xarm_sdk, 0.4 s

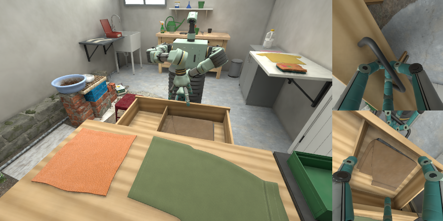R 597 32 903, 0 14 -99, 1 99 14, 142, tips 0 -82 147, 71 41 147, -71 41 147. L 471 6 747, 65 0 -76, -76 0 -65, 3, tips 0 13 144, 8 -1 144, -8 -2 144. Base. Camera 1395 117 1358, -80 -19 -57, -23 97 1
right.set_servo_cartesian([596.7, 31.8, 903.1, 172.0, 0.1, 179.6])
right.set_gripper_position(850)
right.move_thumb(0.0, -81.8, 146.7)
right.move_index(70.7, 40.8, 146.7)
right.move_middle(-70.7, 40.8, 146.7)
left.set_servo_cartesian([471.1, 6.3, 747.3, -139.5, -0.2, -89.9])
left.set_gripper_position(20)
left.move_thumb(0.0, 12.7, 144.2)
left.move_index(8.2, -1.3, 144.4)
left.move_middle(-7.8, -1.6, 144.2)
base.move(0.0, 0.0, 0.0)

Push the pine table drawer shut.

right.set_servo_cartesian([596.5, 31.8, 903.2, 172.0, 0.1, 179.6])
left.set_servo_cartesian([471.0, 6.4, 747.3, -139.5, -0.2, -89.9])
left.set_gripper_position(151)
left.move_thumb(0.0, -9.3, 130.4)
left.move_index(-18.1, 12.9, 121.9)
left.move_middle(18.4, 12.6, 121.7)
base.move(5.0, 0.1, 0.0)
